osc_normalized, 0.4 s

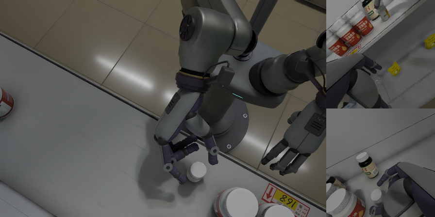R 582 63 1311, 34 73 -59, 84 -52 -15, 28, tips 17 17 137, 26 85 138, 5 37 98, -11 31 89. L 395 212 1186, 0 0 -100, -100 0 0, 106, tips 17 12 136, 28 -115 137, 5 -116 138, -18 -116 134. Camera 686 48 1860, -29 -17 -94, -54 84 1

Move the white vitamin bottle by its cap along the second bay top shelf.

[0.000, 0.000, 0.000, 0.000, 0.000, 0.000, 0.78, 0.000, 0.089, 0.000, -0.008, -0.092, 0.001, 0.000, -0.005, 0.001, 0.000, -0.001, -0.002, 0.000, 0.000, 0.000, 0.000, 0.000, 0.000, -1.00, 0.000, 0.000, 0.000, 0.000, 0.000, 0.000, 0.000, 0.000, 0.000, 0.000, 0.000, 0.000]
